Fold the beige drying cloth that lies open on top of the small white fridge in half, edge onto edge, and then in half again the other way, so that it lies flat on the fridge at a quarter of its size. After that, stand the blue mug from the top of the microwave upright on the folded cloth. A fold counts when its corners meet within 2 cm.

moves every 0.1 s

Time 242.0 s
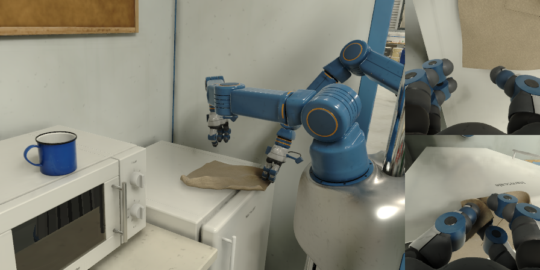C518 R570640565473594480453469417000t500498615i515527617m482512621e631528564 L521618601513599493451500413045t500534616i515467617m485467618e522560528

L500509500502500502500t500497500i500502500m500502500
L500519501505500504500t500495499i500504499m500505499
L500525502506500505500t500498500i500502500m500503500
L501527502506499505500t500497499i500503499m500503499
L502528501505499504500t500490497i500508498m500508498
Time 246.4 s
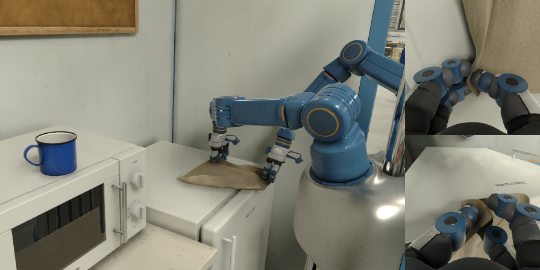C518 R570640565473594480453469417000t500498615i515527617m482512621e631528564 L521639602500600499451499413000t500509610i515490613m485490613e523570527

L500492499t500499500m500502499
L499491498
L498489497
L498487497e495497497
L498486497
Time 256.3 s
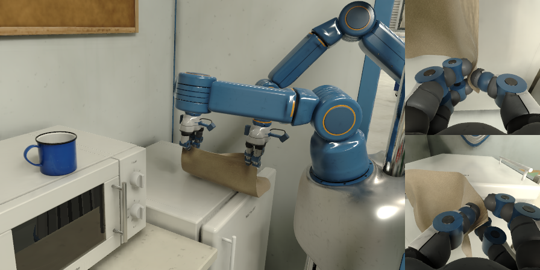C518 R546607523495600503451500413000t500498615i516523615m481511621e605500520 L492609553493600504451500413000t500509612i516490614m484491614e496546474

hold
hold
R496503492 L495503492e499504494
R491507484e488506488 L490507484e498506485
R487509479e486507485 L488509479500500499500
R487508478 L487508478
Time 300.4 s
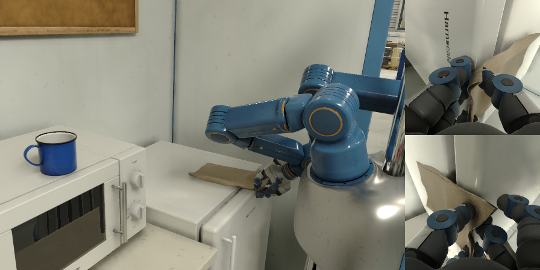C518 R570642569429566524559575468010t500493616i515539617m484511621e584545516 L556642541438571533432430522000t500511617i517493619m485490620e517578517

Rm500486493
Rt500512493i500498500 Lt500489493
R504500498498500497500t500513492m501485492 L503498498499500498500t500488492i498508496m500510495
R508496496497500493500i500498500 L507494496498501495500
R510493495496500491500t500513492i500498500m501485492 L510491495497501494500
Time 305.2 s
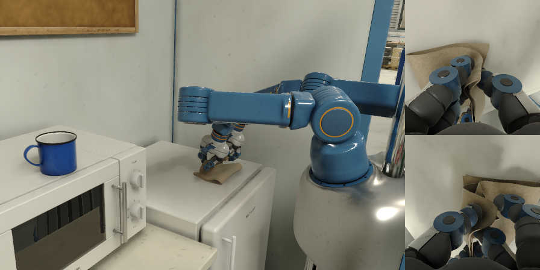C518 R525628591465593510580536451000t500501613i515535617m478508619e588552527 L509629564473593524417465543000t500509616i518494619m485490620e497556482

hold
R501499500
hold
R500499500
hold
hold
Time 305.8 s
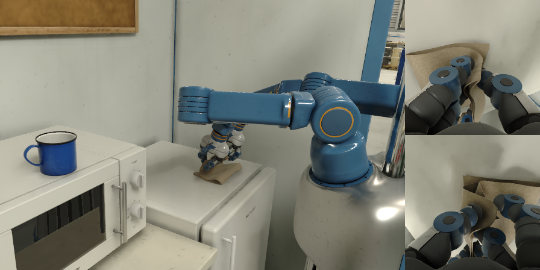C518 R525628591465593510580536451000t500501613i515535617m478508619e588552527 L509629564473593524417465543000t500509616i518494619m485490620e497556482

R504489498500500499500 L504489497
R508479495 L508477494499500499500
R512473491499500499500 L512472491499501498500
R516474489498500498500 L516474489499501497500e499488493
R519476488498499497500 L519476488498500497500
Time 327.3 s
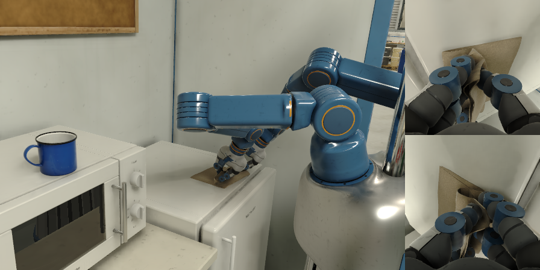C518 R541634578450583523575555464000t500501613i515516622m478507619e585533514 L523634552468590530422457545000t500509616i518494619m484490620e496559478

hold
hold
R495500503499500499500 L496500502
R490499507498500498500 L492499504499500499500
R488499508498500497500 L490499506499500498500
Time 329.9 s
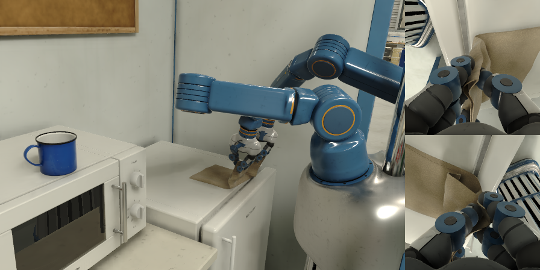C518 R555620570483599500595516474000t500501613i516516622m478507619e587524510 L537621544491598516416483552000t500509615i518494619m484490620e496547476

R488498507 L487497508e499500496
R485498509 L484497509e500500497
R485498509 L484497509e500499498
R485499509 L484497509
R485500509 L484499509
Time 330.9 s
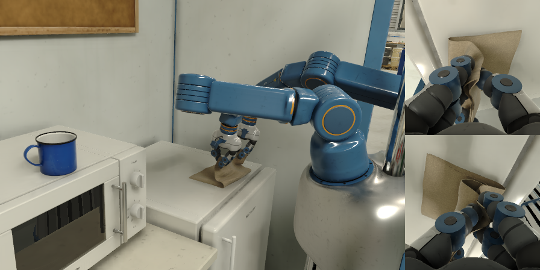C518 R540622578483599500595516472000t500501613i516516622m478507619e586537518 L522621552491598516416483552000t500509615i518494619m484490620e496547476

R491508505501501502500 L491509505501499502500
R493509505501501502500 L492509505
R493508505 L493507504501500501500e500507501
L496504502e500505500
R499501500 Le500502500
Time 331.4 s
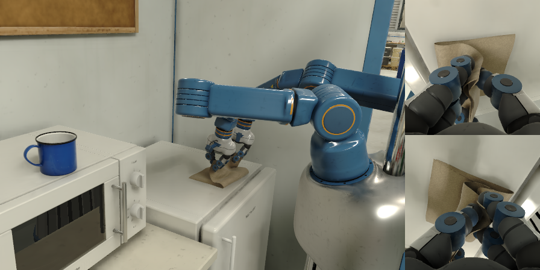C518 R535626581481598502594518471000t500501613i516516622m478507619e586542521 L517625555488598518416481551000t500509615i518494619m484490620e496550476

hold
hold
hold
hold
R496502503501501502500 L496503502501500501500
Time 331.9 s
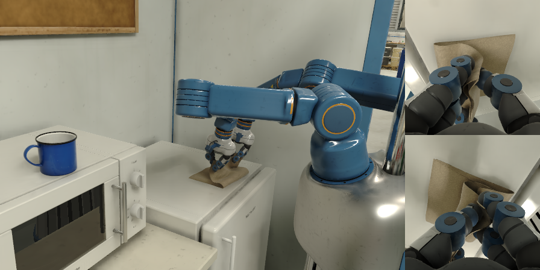C518 R535626580481598502594518471000t500501613i516516622m478507619e586542521 L517625555488598518416481551000t500509615i518494619m484490620e496550476

R492505506502502504500 L493506504501500502500
R491507506502503504500 L492508505501500502500
R491507506502502504500 L492508505502500503500
R491506506502502504500 L493507505502499503500
R491505506502503504500 L493506505502499502500
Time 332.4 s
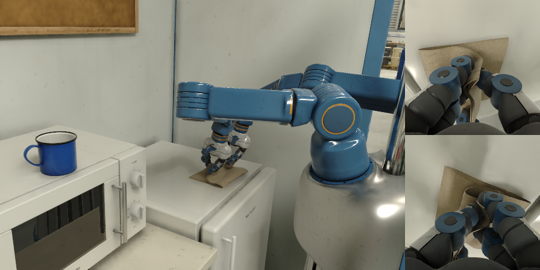C518 R531630583474596506591526468000t500501613i516516622m478507619e587546523 L513629558484597520417476550000t500509615i518494619m484490620e496553478

R491505506502503504500 L493507504502500502500
R491504506502503504500 L492507504502500502500
R491504506502503504500 L493506504502500503500
R493504506502503504500 L494505503
R496502504502502503500 L497503502
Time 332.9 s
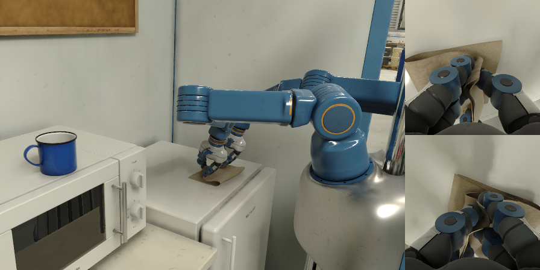C518 R526633587468594511587534464000t500501613i516516622m478507619e587550525 L509633560480595523418471549000t500509615i518494619m484490620e496555479

Le500503500
hold
L500499499
hold
hold
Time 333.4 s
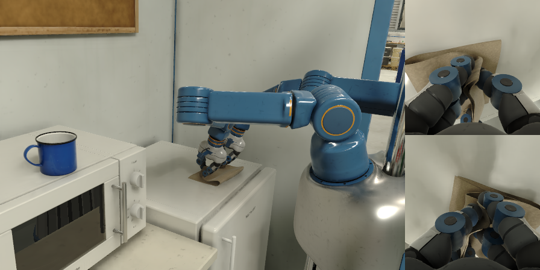C518 R525633587467594512586535464000t500501613i516516622m478507619e587550525 L509633560480595523418471549000t500509615i518494619m484490620e496556479

hold
R500501500
hold
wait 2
R499499500t500489502i500492498m508504502 L498500500t500493495i497504498m500507496
R498499500t500474501i500500494m509514497 L497500500t500507500i497491501m500494499
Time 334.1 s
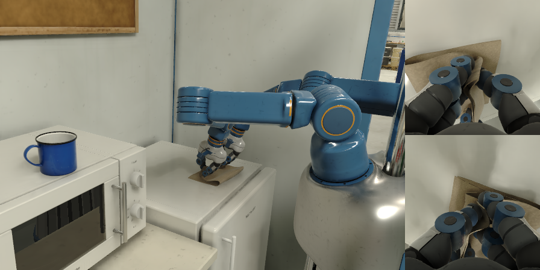C518 R525633587467594512586535464000t500500613i516516622m478507619e587551525 L508633560480595523418471549000t500509615i518494619m484490620e496556479

R498499500499501500500t500466498i500508493m510521497 L497499501t500521501i497476501m500481500
R498499501499502500500t500468496i500517494m508527493 L497498502t500525501i498472498m501475498
R497498502500502501500t500479499i500521499m501521499 L496498503501499501500t500520500i499475498
R496498503501502502500t500489502i500518501m498516501 L496498503502499502500t500514499m500485498
R495497503501502503500t500496503m497508503 L494497504502500502500
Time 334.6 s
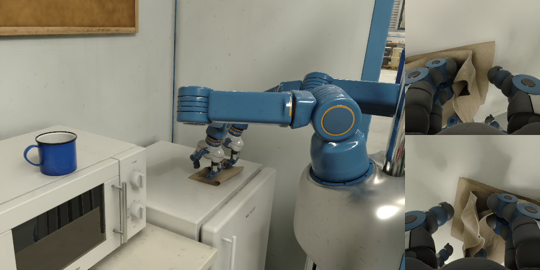C518 R523632588466593512585536461044t500464613i516529616m487531615e588552526 L506633561478595524418469548041t500532616i515469618m485469618e496556479

R494497504501503504500 L492497504501500502500
R492497505502503505500 L491497505501500503500t500502500
R492497506503503506500 L490497506502500504500
R491497507503502506500 L489497507503500504500
R489496507503502506500 L488497507503499504500
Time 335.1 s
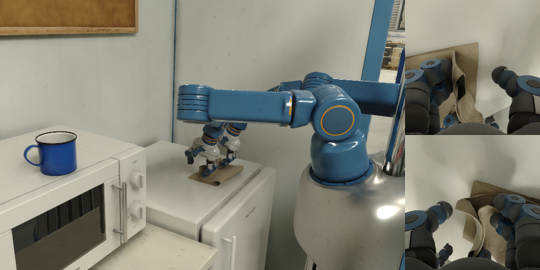C518 R520631590459590517580544459050t500463615i516536617m485536617e588552527 L501632564473593526420463547049t500537616i515465617m484465617e496555480

R489497508503503506500 L487497508503499504500e500503500
R489497508503503507500 L487497508503500504500e500503500
R489497508503502507500 L486498508502500504500e500502500
R489496508503502506500 L487497508502500504500
R490496507504502506500 L488496508503499504500
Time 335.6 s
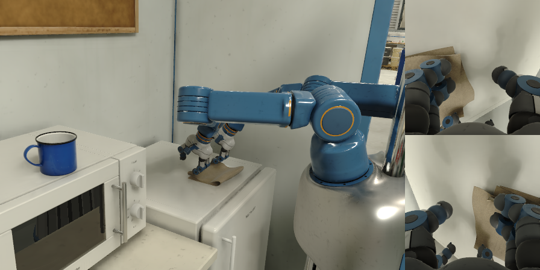C518 R513629595449582524571557458051t500463615i516536617m485536617e589555529 L493630569465589531423455545049t500537616i515464617m484465617e496556481

R491494506504501505500 L489495506503499503500
R493489504502500503500 L492491504
R497485502 L496486501
R502481499499500499500 L502481499499500499500
R505480496498500497500 L505480497498501498500
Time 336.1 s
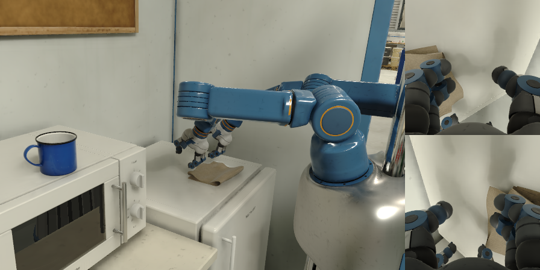C518 R510623597445579527568561459051t500463615i516536617m485536617e589552529 L490624570463587532424452543049t500537616i515464617m484465617e496552481

R504487496 L504487497499501498500
hold
R500500500
hold
R502499500 L501500500499501500500t500498500i500503500m500503500
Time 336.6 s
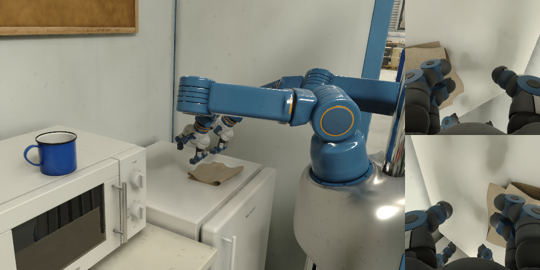C518 R511620596447581526569559458051t500463615i516536617m485536617e589549528 L491621570465588532423454544049t500537616i515464617m484465617e496549480

R511498502 L502500502496509499500t500496500i500505500m500505500
R520497504 L503500505493517498500t500496500i500505500e501496504
R528496505 L504500507492522498500t500499500i500501500m500501500e501499505
R533496505499500499500 L505500507491523498500t500495499i500504499m500504499
R534499504497500495500 L505500506491523498500t500498500i500502500m500502500
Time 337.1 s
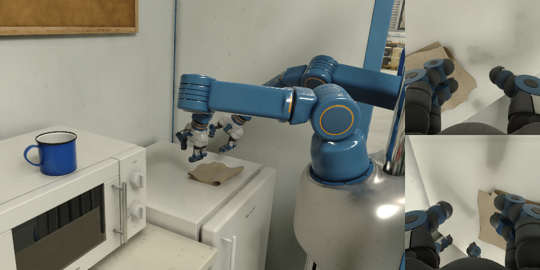C518 R523618599447581525569559458051t500463615i516536617m485536617e590538528 L493621573478593529439464571042t500533615i515469617m484469617e497548483

R533502504494499492500 L505500506491523497500t500496499i500504499m500504499
R530503504491499489500 L504500507491523497500t500492498i500508498m500508498
R528505504489499486500 L504501507491524498500t500499500i500501500m500501500e504507515
R523506503489499486500e504520513 L505502508491524498500t500502501i500498501m500498501e507509519
R517505502492499489500 L506503509491523498500e507509522
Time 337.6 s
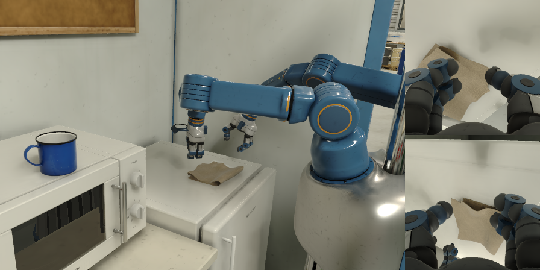C518 R538620602465593511580535452051t500463615i516536617m485536617e592540533 L495622577494598519475480595033t500528615i515473617m484473617e499550491

R510504500495500494500 L507505510491523498500
L508505512491523498500i500499500
L510510513490523498500
L510511516491523498500
L511512518491524498500
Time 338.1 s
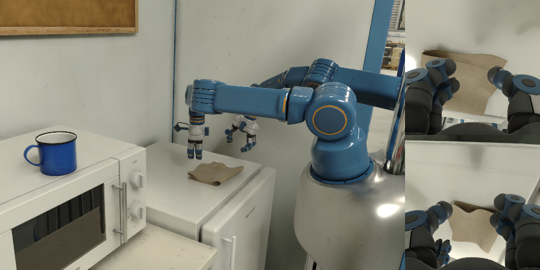C518 R541621602471595507582529451051t500463615i516536617m485536617e593542535 L499626584504600501518498598038t500531616i515471617m484471617e506556508

L511512517491523498500
R501499500 L510510515492520498500
L509509512494517498500
L505505507497510499500
L501501502
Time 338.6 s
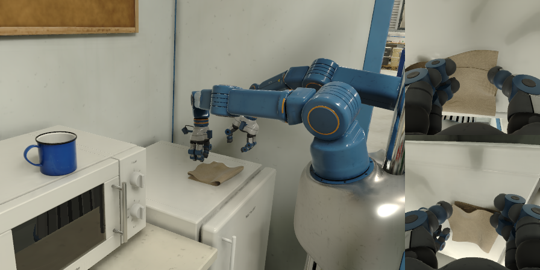C518 R541621602470595507582529451051t500463615i516536617m485536617e593542535 L504632592506599487550508586038t500531616i515471617m484471617e520562526

hold
hold
L499506500
L499512501
L499515501
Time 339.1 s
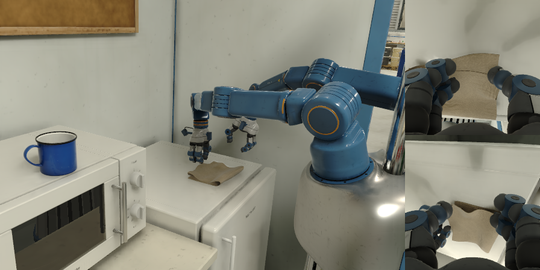C518 R541621602471595507582529451051t500463615i516536617m485536617e593542535 L503634592506599487550508586038t500531616i515471617m484471617e521563526

L499515501
L500513501
L500509500
L500506499
Lt500502501
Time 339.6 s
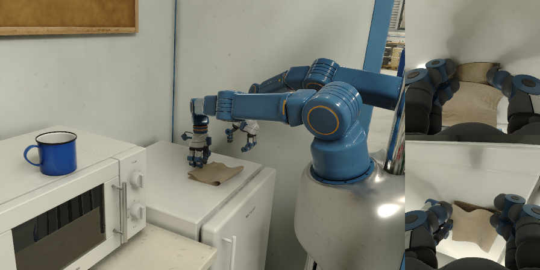C518 R541621602470595507582529451051t500463615i516536617m485536617e593542535 L503639593506599488550507586036t500529615i515471617m484471617e524566528

hold
Lt500503502
Lt500501502i500503500m500503500
L498505497500500500500t500498501i500505500m500505500
L497505496501500499500t500497501m500505500
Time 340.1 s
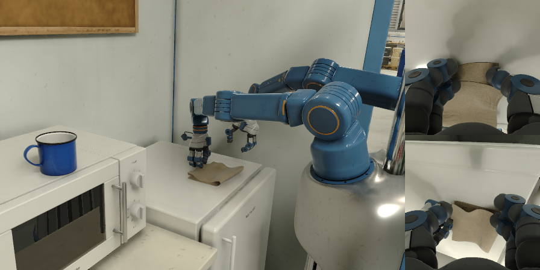C518 R541621602470595507582529451051t500463615i516536617m485536617e593542535 L503639593507599490550506586032t500528615i515473617m484473618e523566527

L497505495t500497501i500505500m500505500
L498504495t500497501i500505500m500505500
L498504494498499501500t500497501i500505500m500506500
L497504494t500496501i500505500m500506500
L497504495497500502500t500496501i500505500m500506500
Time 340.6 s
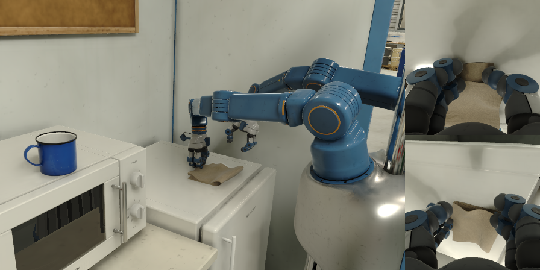C518 R541621602470595507582529451051t500463615i516536617m485536617e593542535 L502639591507599490549505587021t500523616i515479618m484480618e520566525

L497504495496501502500t500496501i500505500m500506500
L498504495495501502500t500495500i500506499m500506499
L498504495495500503500t500495500i500506500m500508502
L497504495494500504500t500496500i500506501m500507502
L498503495493501504500t500497501i500506503m500508501
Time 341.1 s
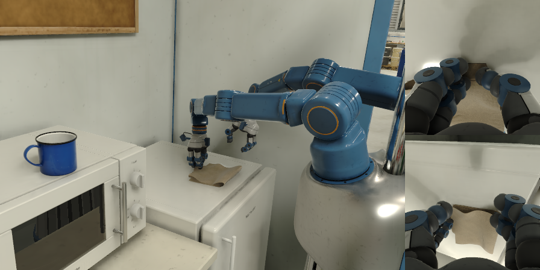C518 R541621602470595507582529451051t500463615i516536617m485536617e593542535 L501639590502598482550515585005t500514615i515486619m484487621e524566528

L499503496494501503500t500497501i500507501m500507498
L499502496496500502500t500497501i500506500m500506498
L499503496497500501500t500496501i500504499m500505498
Lt500497501
L500502498t500497501i500502499
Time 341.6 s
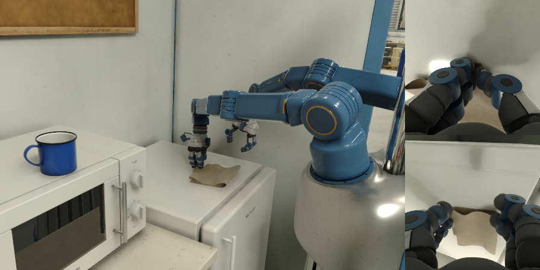C518 R541621602470595507582529451051t500463615i516536617m485536617e593542535 L501639589500597477550520584000t500508615i516493619m484494619e528567531

Lt500496501
Rt500497500i500503500m500503500 L499501498t500501501i500497501m500496501
Rt500491500i500509500m500509500 L498499498501500500500t500515500i500490499m500489499
Rt500486500i500514500m500514500 L498496497502500501500t500523498i500485498m501484498
Rt500485500i500515500m500515500 L498493496503500501500t500531496i500480498m501480498
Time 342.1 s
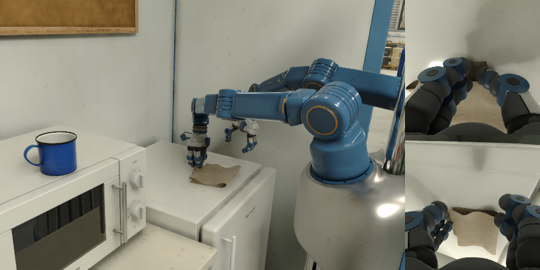C518 R541621602471595507582529451068t500454616i516544617m485544618e593542535 L500638588499598478550519584011t500520615i516486618m485487618e525566529

L498493495504500501500t500522498i500482500m500481500
Rt500494500 L498494495507499502500t500510500i500486500m500486500
L497496494509499503500t500501502
L497498493509500502500t500498502
R500500499 L498498494508500502500
